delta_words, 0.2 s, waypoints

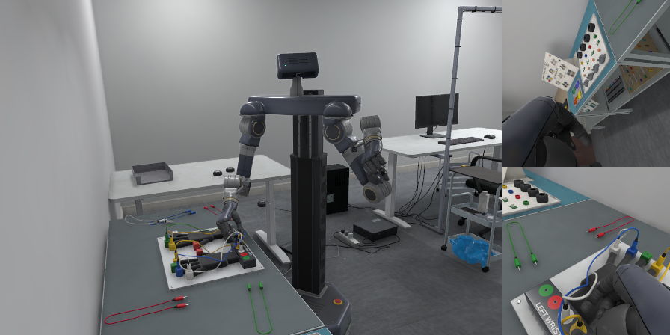R -79 608 1288, 39 86 -33, -65 0 -76, 11, tips 15 28 124, 15 66 125, 6 43 74, -10 41 66, -22 39 59. L 446 377 1226, 43 76 -48, 74 0 67, 11, tips 15 -28 125, 15 -65 125, 6 -44 74, -10 -41 66, -21 -39 60. Base. Camera 1451, -1 25 97, 100 4 0

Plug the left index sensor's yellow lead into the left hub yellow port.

R left 9 up 19 away 6 tipaway 1 ccw 1 tipleft 1 open 1t500500500i500500500m500500500r500500500l500499500 L right 0 open 1t500501500i500500500m500500500r500500500l500500500 B500500500
